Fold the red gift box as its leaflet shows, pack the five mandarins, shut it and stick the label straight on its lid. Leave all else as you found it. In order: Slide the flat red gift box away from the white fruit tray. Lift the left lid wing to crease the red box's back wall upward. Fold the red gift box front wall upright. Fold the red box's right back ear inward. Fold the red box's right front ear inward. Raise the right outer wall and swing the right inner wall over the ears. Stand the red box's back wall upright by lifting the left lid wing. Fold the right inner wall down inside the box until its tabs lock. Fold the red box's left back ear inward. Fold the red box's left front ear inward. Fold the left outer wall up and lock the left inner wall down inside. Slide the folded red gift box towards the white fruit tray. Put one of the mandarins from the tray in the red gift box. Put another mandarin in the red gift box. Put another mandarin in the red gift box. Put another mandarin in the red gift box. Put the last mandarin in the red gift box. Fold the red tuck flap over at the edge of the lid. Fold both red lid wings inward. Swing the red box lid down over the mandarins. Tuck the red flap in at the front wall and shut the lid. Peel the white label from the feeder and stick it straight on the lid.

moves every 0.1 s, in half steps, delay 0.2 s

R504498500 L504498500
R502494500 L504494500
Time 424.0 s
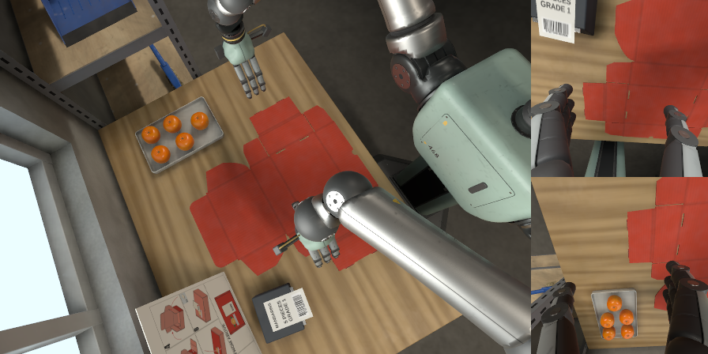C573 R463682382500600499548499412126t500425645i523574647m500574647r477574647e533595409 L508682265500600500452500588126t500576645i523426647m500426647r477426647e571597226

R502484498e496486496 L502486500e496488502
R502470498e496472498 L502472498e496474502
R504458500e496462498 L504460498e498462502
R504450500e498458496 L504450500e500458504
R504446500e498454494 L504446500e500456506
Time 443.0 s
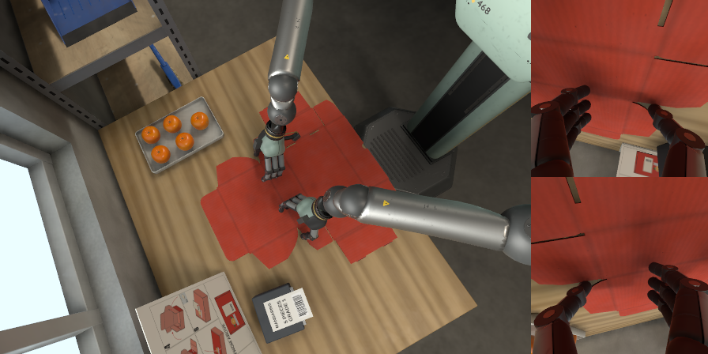C573 R474725325469589466548483414083t500449645i523550646m500550646r477550646e509623414 L499725279455589493547517414084t500552646i523450647m500450647r477450647e596631260

hold
Rt500500499 B499500500
B491500500
Lt500499499 B476500500
Rt500499500 B461500499
Rt500499501 B452500499
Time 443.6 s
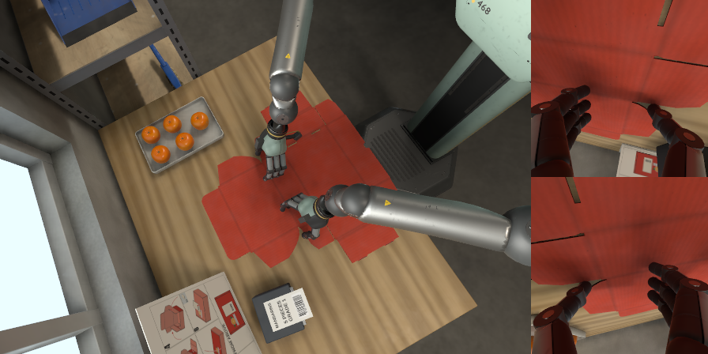C573 R476726325470589466548484414082t500449644i523550646m500550646r477550646e513623416 L501725280455589493547517414083t500551645i523450647m500450647r477450647e600630262

Lt500501500 B451500500
Rt500499501 B458500500
B473500500
L493506496t500501500
Lt500501500
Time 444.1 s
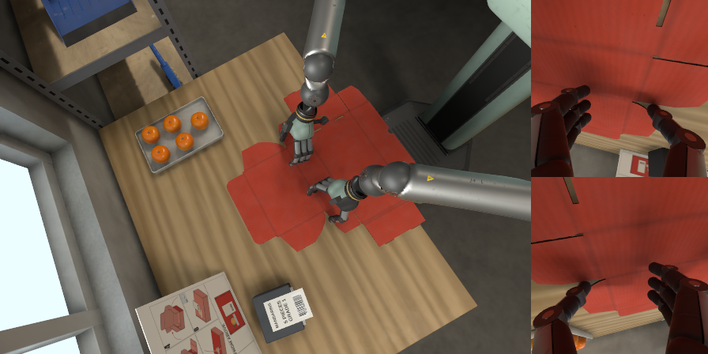C573 R499725338469589466547483414084t500448645i523550646m500550646r477550646e533624427 L524724293455589493547517414083t500551645i523450647m500450647r477450647e620631273

hold
hold
Rt500501500
hold
Lt500501501
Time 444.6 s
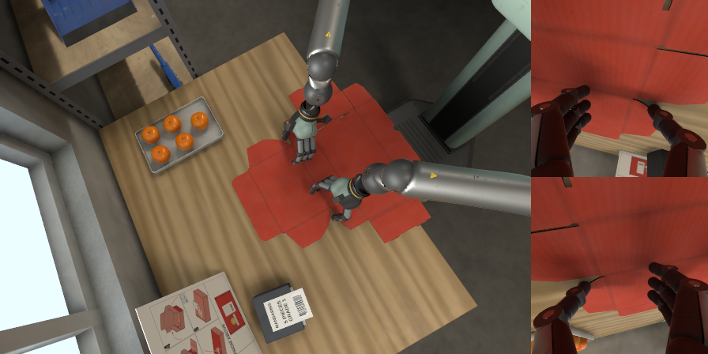C573 R498725338470589467547484413084t500448645i523550646m500550646r477550646e533623427 L523725292455589493548517414083t500551645i523450647m500450647r477450647e619631273

hold
hold
R502496501500500500500 L502498501500500500500t500501500
R499488502 L502492497
R500478504t500499500i500502500m500502500r500502500 L502482492502500501500t500499500i500501500m500501500r500501500
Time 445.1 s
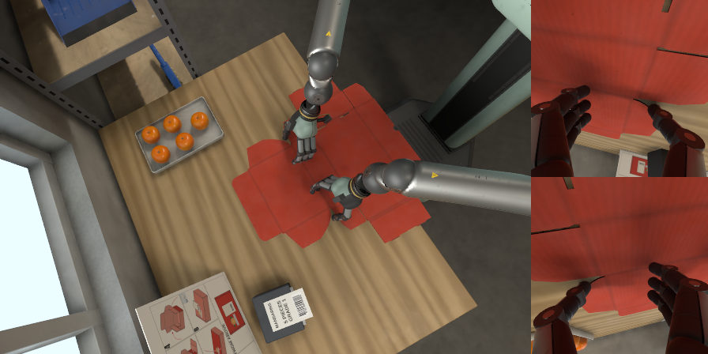C573 R498725338470589467547484413083t500449645i523550646m500550646r477550646e533623427 L523725292455589493547517414083t500551645i523450647m500450647r477450647e619631273

R514470512500500500500t500495500i500505500m500505500r500505500 L504472481510500506500t500495500i500505500m500505500r500505500
R530464521503500499500t500492500i500508500m500508500r500508500 L505468466521500512500t500491500i500508500m500508500r500508500
R555472533505500498500 L508472445538498521500t500489500i500511500m500511500r500511500
R580486542508500498500e495482522 L507476430552498529500t500491500i500511500m500511500r500511500
R597496547511500497500e497486514 L506482419561500534500t500493500i500505500m500505500r500505500
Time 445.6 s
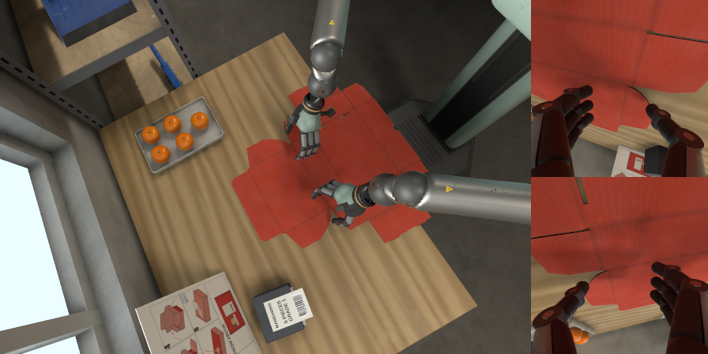C573 R504719342470590468547485413095t500443645i523556647m500556647r477556647e532619432 L523719285448585507546535418071t500545645i523457647m500457647r477457647e629631265

R604500551513500498500e499490506 L503484417565500539500t500495500i500505500m500505500r500505500
R607502555511500497500e498494503 L501490420564500538500i500504500m500504500r500504500
R606502557512500495500e501494498 L499494431557500534500t500499500i500501500m500501500r500501500
R606502557512500495500t500499500e499498486 L494504453541500525500t500492498i500504499m500504499r500504499
R605500554511500497500e500498475 L492510473525498516500t500499500i500501500m500501500r500501500
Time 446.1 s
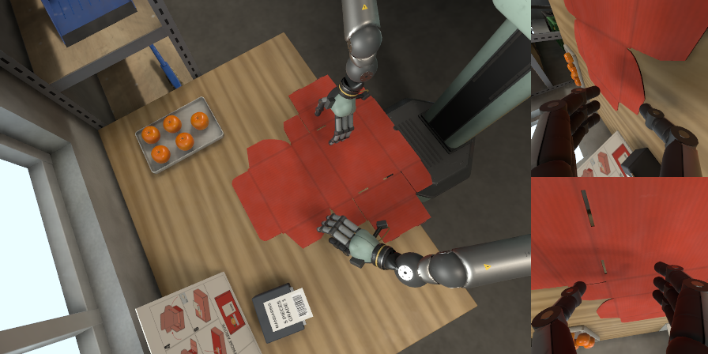C573 R532719356473593477547492412099t500441645i523557647m500557647r477557647e532615436 L522714265426549546527584453056t500538645i523465647m500465647r477465647e641645263

R605502554511500497500e502502467 L493510492514498508500t500497500i500502500m500502500r500502500
R604504551511500497500e505506457 L496506500t500501500i500500501m500500501r500500501
R599512544511500497500e508514445 L498502503i500501500m500501500r500501500
R589522533508500498500e510526441 Li500500499m500500499r500500499
R569532520e512534450 Li500500499m500500499r500500499
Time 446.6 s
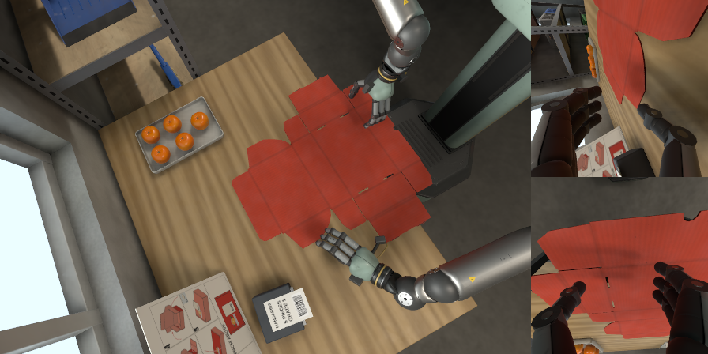C573 R560720370475596486547500412099t500440645i523557647m500557647r477557647e533616426 L520716260423537551521591465052t500536645i523466647m500466647r477466647e634651269

R547538510e509536464
R522540505e505532482 Li500499500m500499500r500499500
R509538505 L499496506
R503530504 L493496517
R503524504 L487496532
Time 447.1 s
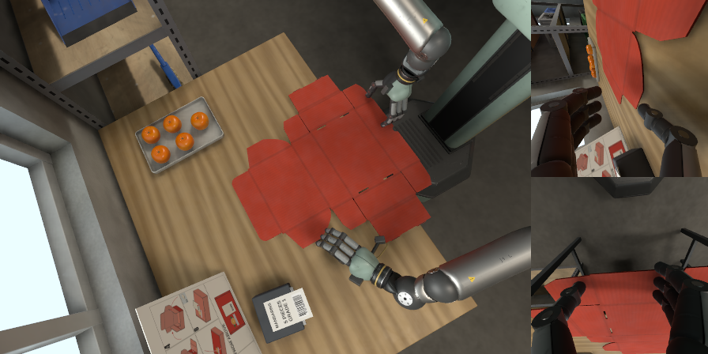C573 R571730373476596488547501412100t500440645i523558647m500558646r477557647e535625417 L520717261423537551521591465052t500536645i523466646m500466646r477466646e635652269

R501514503 L477498549
L469498560
L466498566
R502500501 L468496562
L475496550
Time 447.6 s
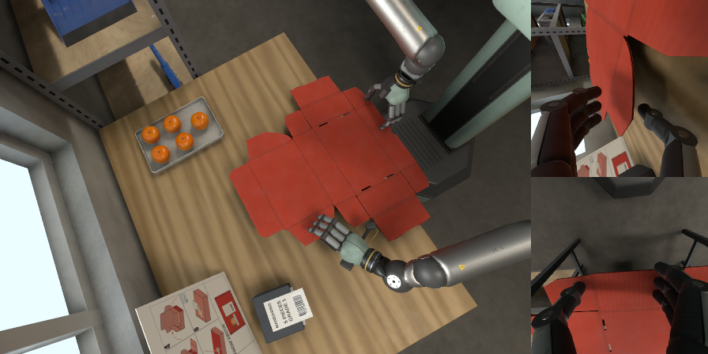C573 R571734373476596488547501412100t500440645i523558647m500558646r477558646e535628417 L513717273423537551521591465052t500536645i523466646m500466646r477466646e633653270

L486496533
L496498516
hold
Rm500500501
Rr500501500
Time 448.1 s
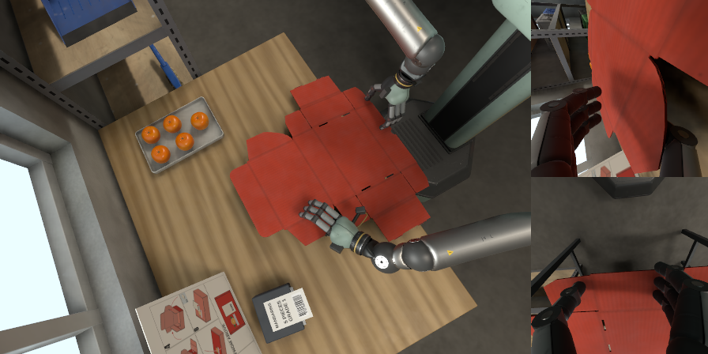C573 R571734373476596488547501412100t500440645i523558647m500558646r477558646e535628417 L509716280422537551521591465052t500536645i523466646m500466646r477466646e632654272

hold
hold
R499500502 L501496503
L500496504
hold
Rm500500499 L501498503
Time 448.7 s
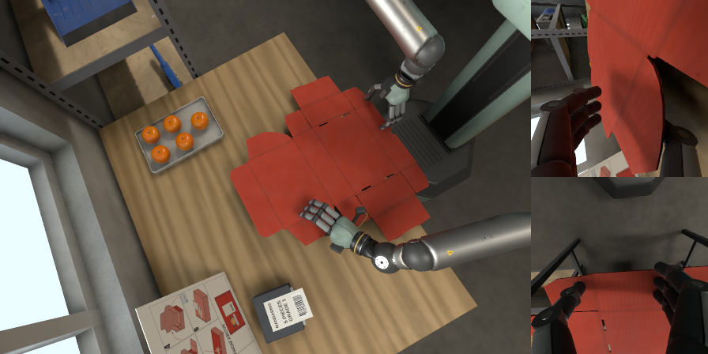C573 R571734373476596488547501412100t500440645i523558647m500558647r477558647e535628417 L509716281423537551521591465052t500536645i523466646m500466646r477466646e632654272

hold
hold
R502490501 L503496502t500497500i500503500m500503500r500503500
R500478500 L503494502t500495500i500504500m500504500r500504500
R498462499 L503496504i500504500m500504500r500504500
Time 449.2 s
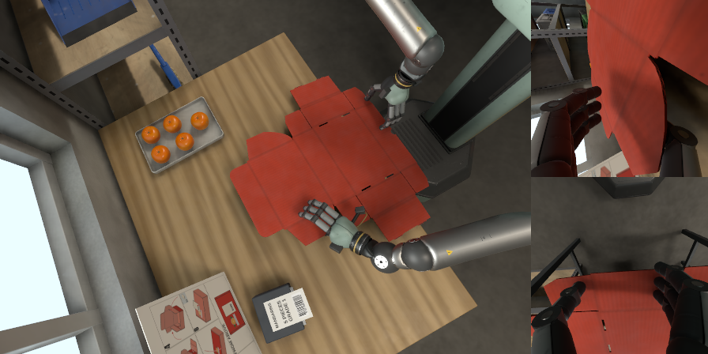C573 R571734373476596488547501412100t500440645i523558647m500558646r477558646e535627417 L509716281423537551521591465052t500536645i523466646m500466646r477466646e632654272

R496452495498500503500e497450489 L501498503t500500501i500504500m500504500r500504500
R481454480492500510500e505438478 Lt500494499i500502500m500502500r500502500
R463462463484500516500e504450484 Lt500484496i500507499m500507499r500507499
R442474445477502524500 L502498501t500475492i500510498m500510498r500510498
R428484432472502530500 Lt500482494i500508498m500508498r500508498
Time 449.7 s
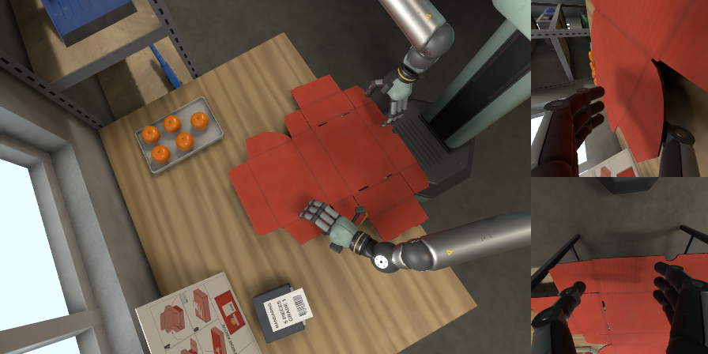C573 R568723369471594484547499412100t500440645i523558647m500558646r477558646e536615414 L509716281423537551521591465043t500532645i523471646m500471646r477471646e632654272

R423492429470502534500e497532501 Lt500508503i500497501m500497501r500497501
R424496430470502534500e499536502 Lt500518506
R440504444474502527500e500526500 Lt500521506
R458512461480502519500e499518497 Lt500515503
R477520480490500510500 Lt500510501
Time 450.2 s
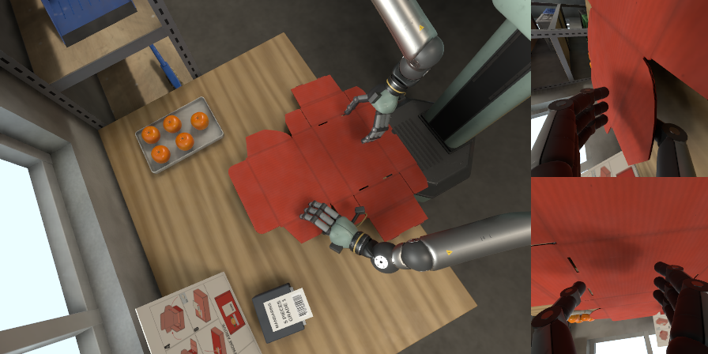C573 R547720350447576463547490412100t500440645i523558647m500558646r477558646e536620413 L509716281423537551521591465035t500526645i523474646m500474646r477474646e631654272

R492526493 Lt500505500
R500526500499500502500 L504494505496504503500t500501500
R503520502e500520504 L507488504490510506500t500498500
R503514504 L511474504483518511500t500496499
L517460507478526515500t500494499
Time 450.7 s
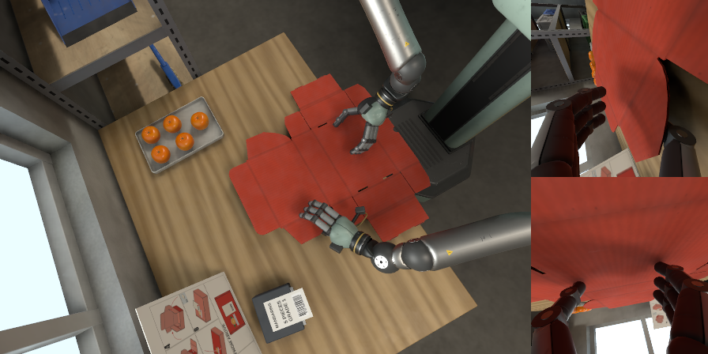C573 R542725346441569458547487413100t500440645i523557646m500558646r477558646e536625413 L509716281423537552519591463048t500538646i523472646m500472646r477472646e631653272

Ri500501501 L524446514475536516500t500493499
L534436517473542519500t500492499
L546430521470548525500t500492499
L556432527468550528500t500492499
L565436531468550533500t500493499
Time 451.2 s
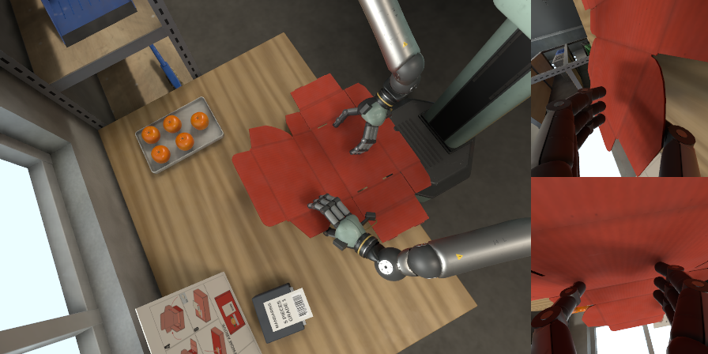C573 R542725346441569458547487413100t500440645i523558646m500558646r477558646e536625414 L517704284435538565489581442044t500534645i523472646m500472646r477472646e633641265

L574444536471548536500t500493499
R503512502 L581458540470542541500e547442469
L585470540469536543500t500494499e562450470
L589482542470530545500e568462472
L590496543472528546500
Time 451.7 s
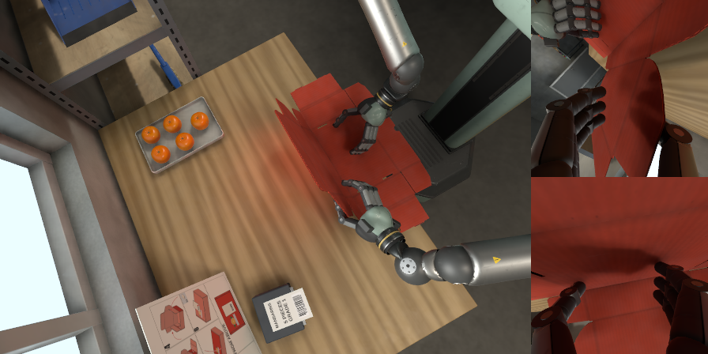C573 R542725346442569458547486413100t500440645i523558647m500558646r477558646e536625414 L536690294452541578440549437039t500529645i523472646m500472646r477472646e646624256

L589508542471528548500
L589522542470528550500t500497499
L583534539472526546500
Ri500502500 L576540536473524544500t500498499
L560536529480520537500t500499499e533514498
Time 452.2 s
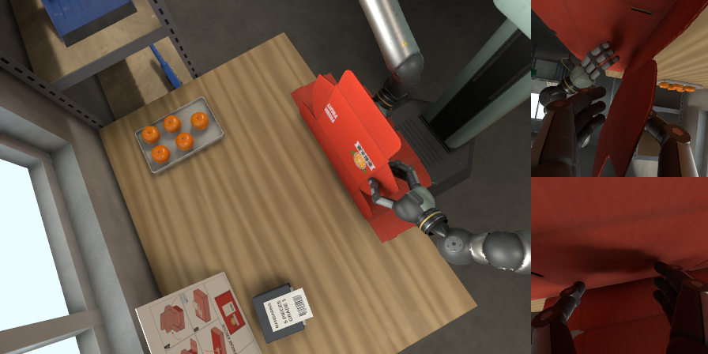C573 R542725346441569458547486413100t500440645i523557647m500558646r477558646e536625414 L561692305453541578414498450037t500528645i523472646m500472646r477472646e665620252

L541528521485516526500e523522499
R503512504 L523518513490510513500t500499499e513518501
L510510508495504504500e504512500
L504504505
Lt500494499
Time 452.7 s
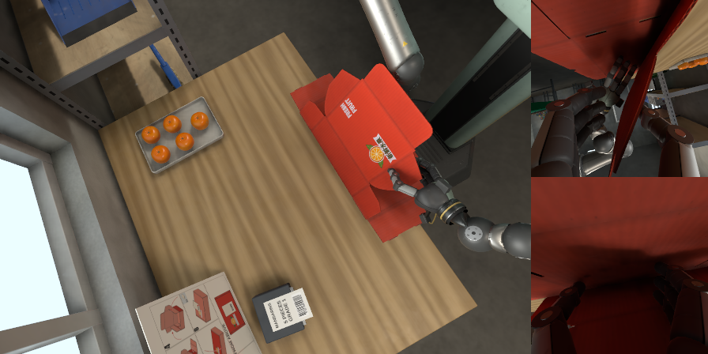C573 R542725346442569458547487413100t500440645i523558646m500558646r477558646e536624414 L572699310453541578412468464042t500532645i523472646m500472646r477472646e672623251

hold
Lt500492499
L498500503502500497500t500492500
L488492498506496490500t500491500
L473480492512492479500
L445466479519484465500t500493499
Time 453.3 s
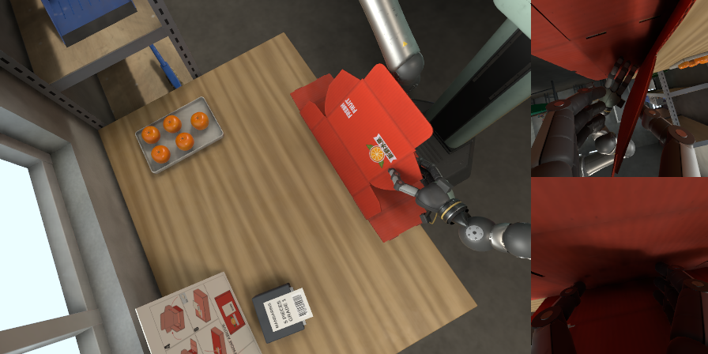C573 R542725346441569458547487413100t500440645i523558646m500558646r477558646e536625414 L572699310453541578412469463041t500531645i523472646m500472646r477472646e671623251

L423458469528476454500
L410460459531472449500
Ri500501501 L405468452533470445500t500499500
L407482441534470443500t500501500
L417496431532470447500t500503500
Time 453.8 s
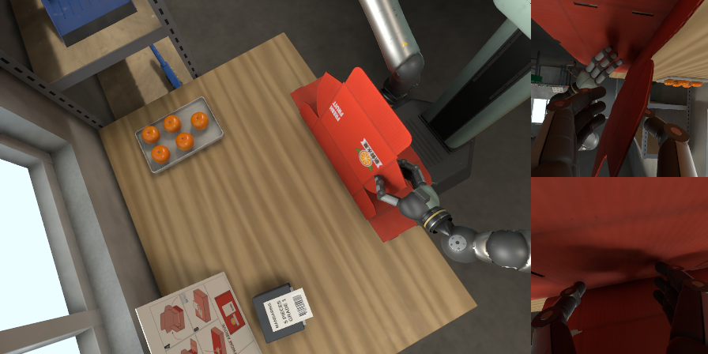C573 R542725346441569458547487413100t500441645i523558646m500558646r477558646e536625414 L554690301454541579418513445034t500524644i523472646m500472646r477472646e658624253

L433510419529470452500t500504500
L450518408526472457500t500504500
L471524404522472464500
L487524408516474475500
L501520428510480483500t500501500
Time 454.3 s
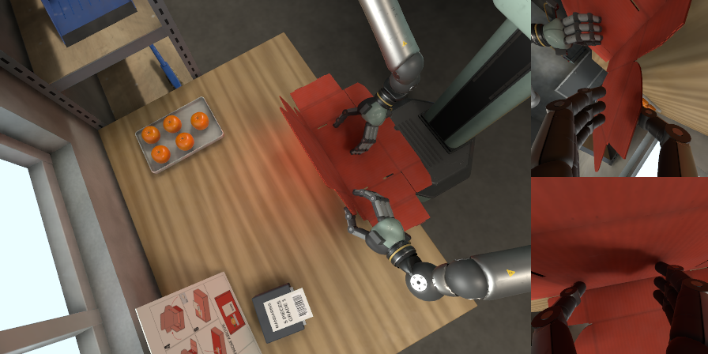C573 R542725346442569458547487413100t500441645i523558647m500558646r477558646e536624414 L535691279452540578452562438038t500528644i523472646m500472646r477472646e639631260

L504512452505486491500
Rt500499500 L503506479502492497500
hold
Ri500501500
Ri500500499
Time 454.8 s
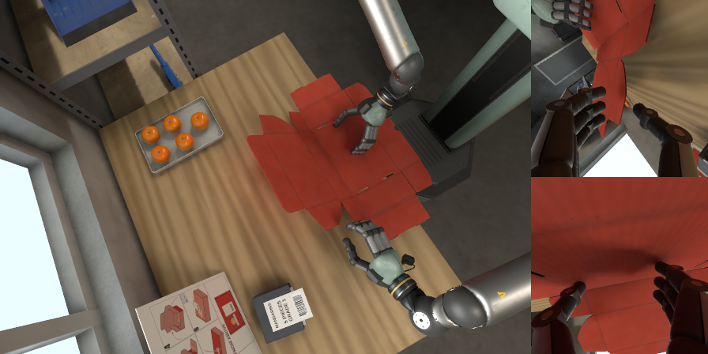C573 R542725346442569457547486413100t500441645i523558647m500558646r477558646e536624414 L535696265446540574469572438039t500529644i523472646m500472646r477472646e636634262

hold
hold
L499498502
Ri500500501 L498498503
hold
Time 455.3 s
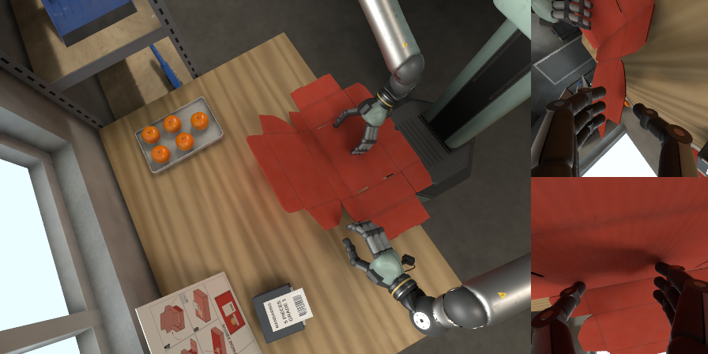C573 R542726346441569458547487413100t500440645i523558646m500558646r477558646e536625413 L535696265446541574469572438039t500529644i523472646m500472646r477472646e635634262

hold
hold
R503512504503500495500i500500501 L513496505491506491500t500504500i500496500m500496500r500496500
R503510504508500490500 L532494509485512478500t500508500i500493500m500493500r500493500
R502512505513500484500i500500501 L554490514473518462500t500511500i500490500m500490500r500490500
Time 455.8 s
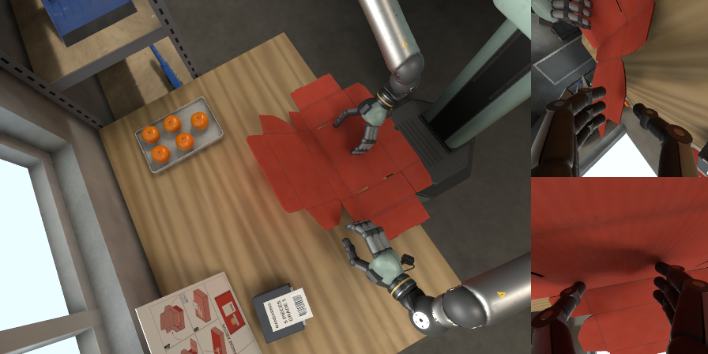C573 R542725346442570458547487413100t500440645i523558646m500558646r477558646e536624414 L536696265448544574469571437040t500529644i523472646m500472646r477472646e635632262

R503512506516500479500 L573492520464524450500t500512500i500488500m500488500r500488500
R503512506521500475500 L584492531455530450500t500510500
R505512507524498472500i500499501 L586498548450532458500i500494500m500494500r500494500
R505512507524498472500e501486498 L580508570449536481500e510428506
R505514507524498474500e502488492 L577518588450540500500e537474486
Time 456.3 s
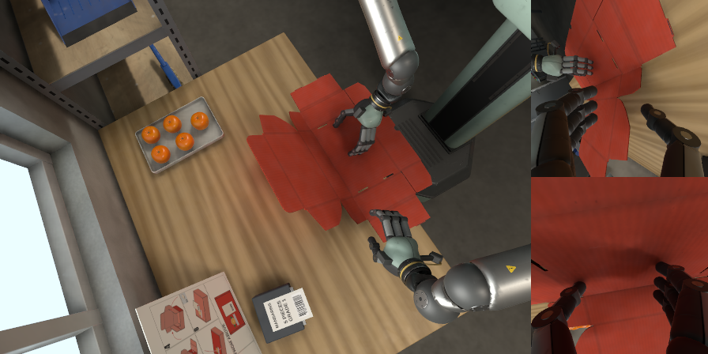C573 R542726345457585469545490411100t500441645i523560646m500558646r477558646e535619417 L555696272488580559478555420066t500543645i523459646m500459646r477459646e632605263

R504514505524498474500t500498499i500496501 L572524602452544512500e548506476
R503514504524498474500 L564524607453546519500e538506482
R500514504524496474500i500495501 L563526613451548523500
R502514505524496474500t500499500i500494502 L565526618450548525500
R502512505523498476500 L565528621450546525500
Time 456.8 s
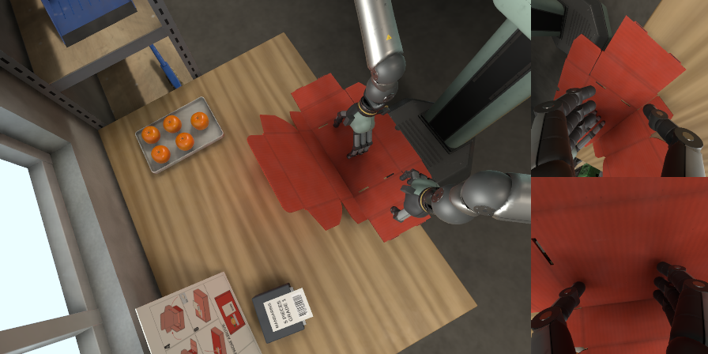C573 R541726345481597485545495411101t500440644i523561646m500558646r477558646e535616416 L575702297492598519441510420069t500544644i523458646m500458646r477458646e643601259

R502512505522498478500i500493502 L565530618452546524500
R502512505518498485500i500492501 L555536606459540521500e370504581
R503510506512498491500i500492501 L540540589467530518500
Rt500501501i500491502 L524546575478520515500
L509552562489508512500e407542597
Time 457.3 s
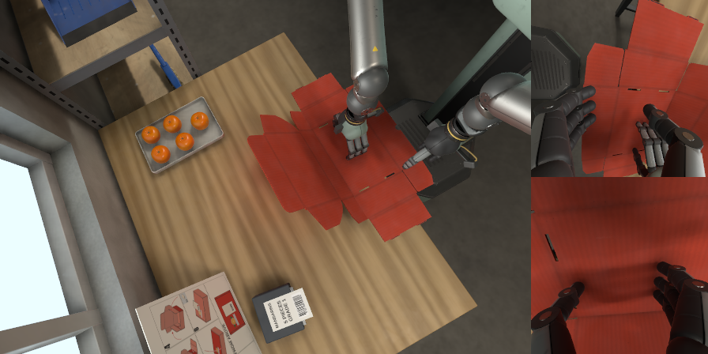C573 R541727345499600498545498411102t500439644i523560646m500558646r477558646e537618410 L590711325471595486418468453069t500544644i523458646m500458646r477458646e616601276

Rt500502501i500491502r500499500 L501554548492502510500e428546588
L500552541496500507500e447550571
Ri500490501 L500540532497500505500
Rt500503500 L501528523
L500514512499500502500
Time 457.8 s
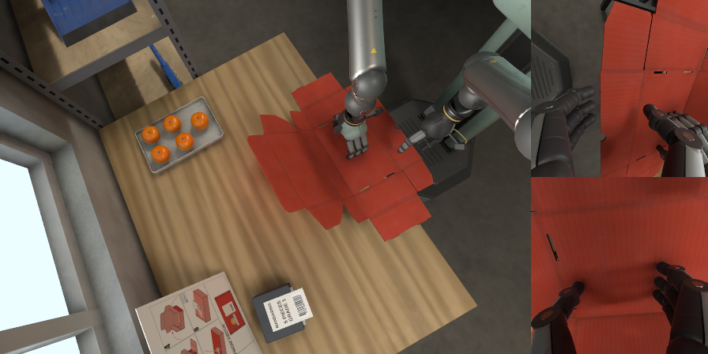C573 R541727345500600498545499411102t500439645i523560647m500558646r477558646e537618410 L590725338463591480419458458069t500544644i523458646m500458646r477458646e597614299

Ri500490501
R504508505503500502500t500503500i500489501
Ri500489502
R503508506
Rt500502501m500500501r500501500
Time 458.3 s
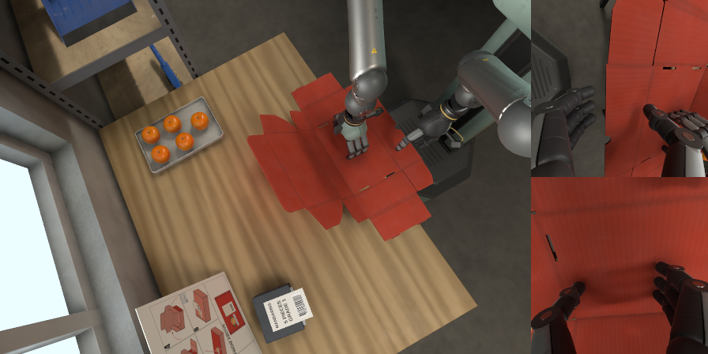C573 R541727345500600498545499411100t500441645i523558646m500558646r477558646e537618410 L590727339462590480420457459069t500544644i523458646m500458646r477458646e596616301

hold
L503500499
Ri500491502
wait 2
R503510506m500500499 L493502496
R503512506 L487504490
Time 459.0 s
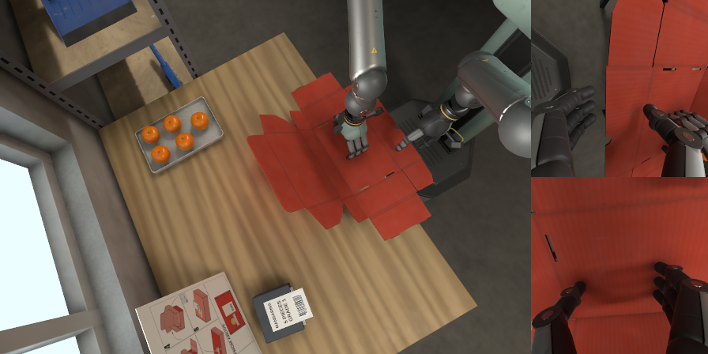C573 R541727345500600498545499411100t500441645i523557647m500558647r477558646e537618410 L590727339462591480419457459069t500544644i523458646m500458646r477458646e596616301

R503514506i500492501 L478502486
R503516506t500501500 L475498484
L476486486502498501500
L481474489
Rt500502500i500493502 L484460491501500498500
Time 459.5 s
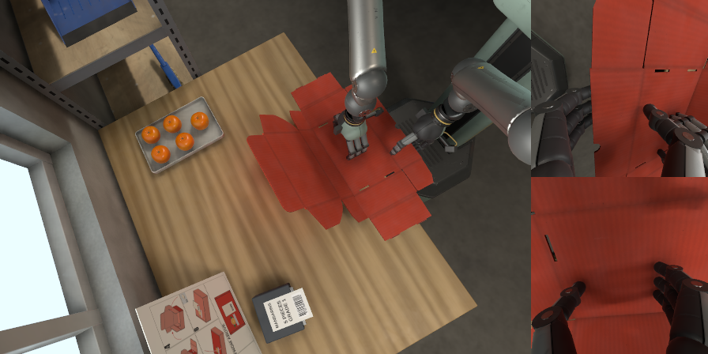C573 R541727345500600498545499411100t500440645i523557646m500558646r477558646e537618410 L585727336463591480420458458070t500544644i523456646m500457646r477457646e599614295

Ri500494502 L483452490502500497500
L472450484505500491500
L463450480509500484500i500504500m500503500r500503500
L450458475513500477500m500504500r500504500
L443470471515500474500i500505500e537472463
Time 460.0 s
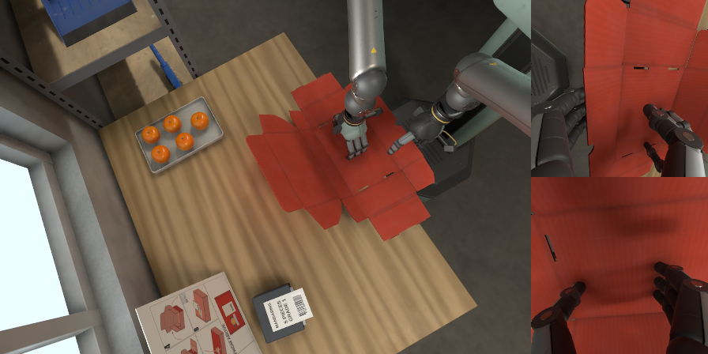C573 R541727345500600498545498411100t500441645i523557647m500558646r477558646e537618410 L579715333469594484417465456072t500544644i523454646m500455646r477455646e606604287

Ri500494501 L438484468515500474500m500505500r500505500e521488479
L435498469516500475500i500505500e508504490
L440510469514500478500i500505500m500506500r500505500
Ri500495501 L443520471510500483500i500505500r500505500
Ri500495502 L455522477507500488500r500505500
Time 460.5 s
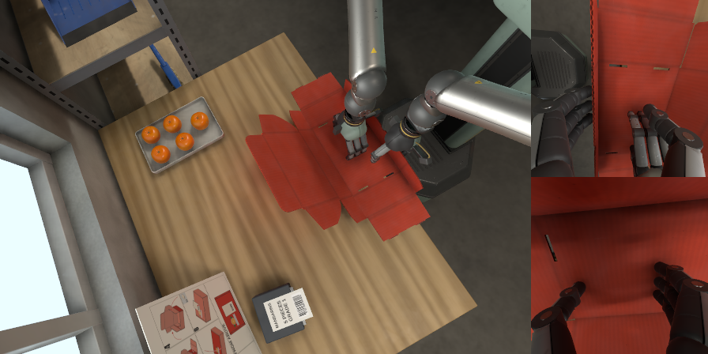C573 R541727344500600498545499411100t500440645i523557646m500558646r477558646e537618410 L564713325493600497412492454070t500544644i523456646m500456646r477456646e611602282

L466516483504500493500i500505500
Ri500495502 L481506489m500505500r500505500
L497498498t500502500i500503500m500503500r500503500
L507488504498498503500t500505500i500498500m500499500r500499500
Ri500496502 L517484510497498505500t500509501i500493501m500493501r500493501
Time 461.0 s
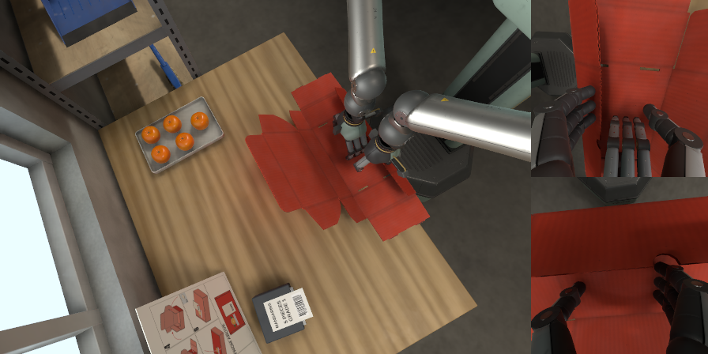C573 R541727345500600498545498411100t500441645i523557646m500558646r477558646e537618410 L558716322500600500411500454069t500544644i523458647m500458647r477458647e608605284

Rt500501501 L527490517t500511500i500488500m500488500r500488500
L534500521501500498500t500512500i500484500m500484500r500484500
L532518520502500492500i500486499m500486499r500486499
L526532519503500490500i500490499m500489499r500489499
L516538516505500491500i500499499m500496499r500496499
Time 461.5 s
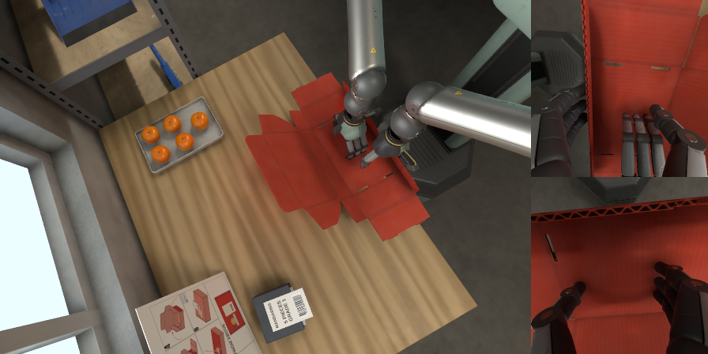C573 R541727345500600498545498411099t500441645i523557647m500558646r477558646e537618410 L564716326500600500412500453098t500557645i523442647m500441647r477441647e609605283

L508538511i500503500m500502500r500502500
L503538506502500497500m500505500r500505500
Ri500497501 L502534505502500497500
L500526504i500502501m500504501r500504501e491512509
L499520502i500503501r500504501
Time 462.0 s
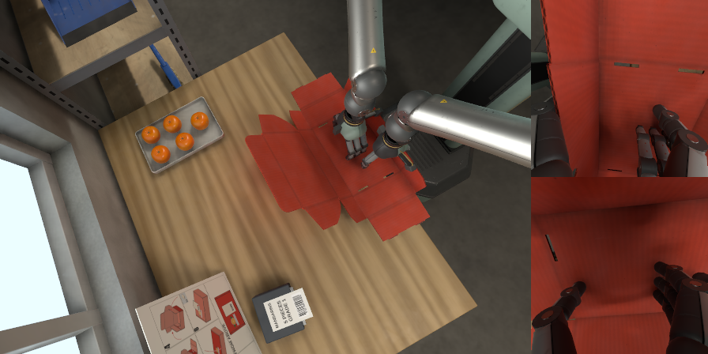C573 R541727345500600498545498411099t500441645i523557647m500558646r477558646e537618410 L567726329506600503412507453101t500559645i523440646m500440646r477440646e607612285

hold
L500516500m500502500
Lt500502501
Ri500498501
R505514507i500498500m500497500r500498500 Lt500503501i500501500
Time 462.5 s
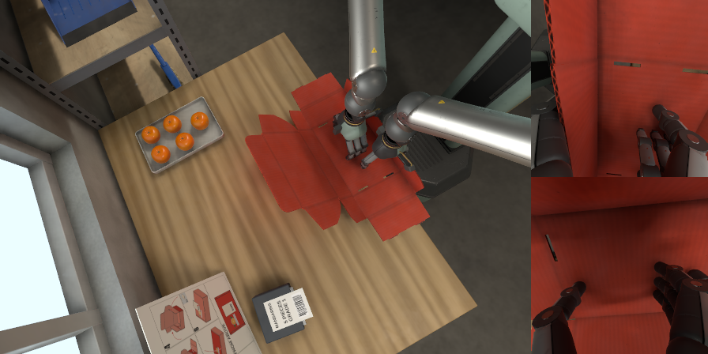C573 R541727345500600498545499411100t500441645i523557647m500558646r477558646e537618410 L567726329503600502412504453097t500558644i523442647m500443647r477443647e606612285

R505504507t500505500i500495500m500493501r500494500
R504490509503496502500t500508500i500492500m500490501r500491500 Lt500504500
R494462515501486503500t500511499i500488500m500489500r500489500 Lt500505500m500499500
R479436521498470503500i500489500m500495500r500489500 L502516501t500506500r500501500
R460424539494448506500t500507500i500495500m500496500r500495500e488430555 Li500500499r500500501
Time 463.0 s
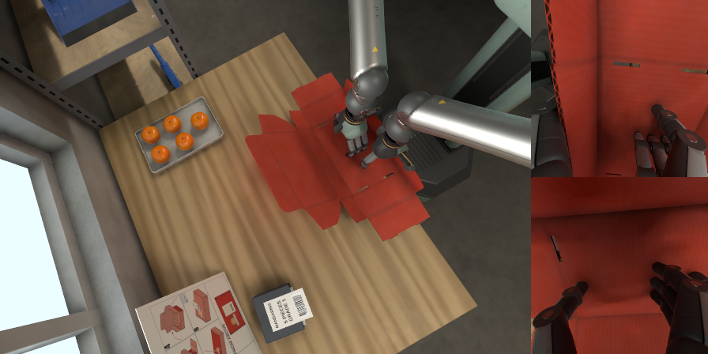C573 R541724346499600499549500413084t500447645i523551647m500549647r477550646e537615411 L566726329503600502412503453096t500557645i523443647m500443646r477443647e606611285

R442422555492428510500t500505500i500496500m500496500r500496500 L502516501504502493500t500507500r500499500
R432426561489416508500t500501501i500496500m500495500r500496500 Li500499500
R427438558485412506500t500515499i500488499m500488499r500488499 Lm500499501
R420460554483410502500t500499500i500499500m500499500r500499500e498470598 Lt500507500
R415478546480408498500t500501499e502484579 Lt500507499
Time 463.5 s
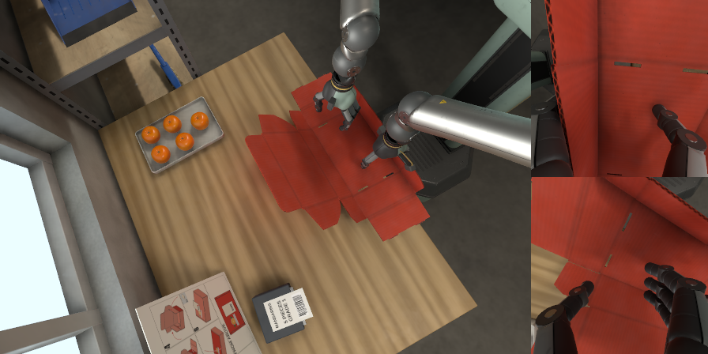C573 R523703361497599485595499470064t500457645i523539646m500539646r477539646e534598435 L567726329503600502412503453099t500558645i523442647m500442647r477442647e606612285

R417496538479412497500t500499500i500503501m500503501r500503501e499510552 L498516499
R421508531480420496500t500499500i500502500m500502500r500503500e493534528
R442528523484438496500i500501500e490548501 Lm500501500
R464544512489458499500e490556490 Lt500503500
R487558499496478500500e491556483 Lm500501499
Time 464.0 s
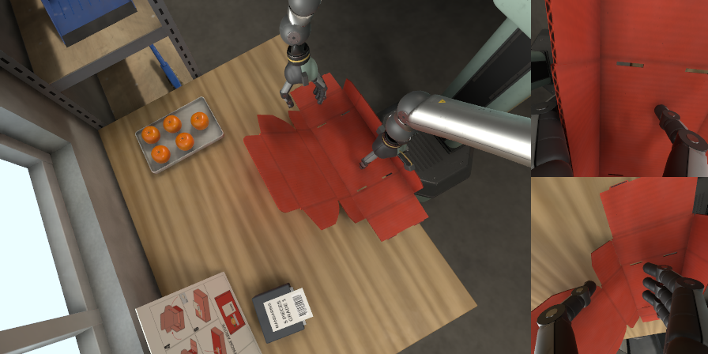C573 R504704370514595472593496536069t500456645i523542647m500542647r477542647e533602447 L566727329503600502412503453103t500562645i523442647m500441647r477442647e606612285

R501564494 Lt500498501i500501500m500499500r500501500
R507552492 Lt500493501i500503500m500501500r500503500
R505534496
R504516497 Lt500493501i500503500
R507508499500500500500 Lm500502500r500502500
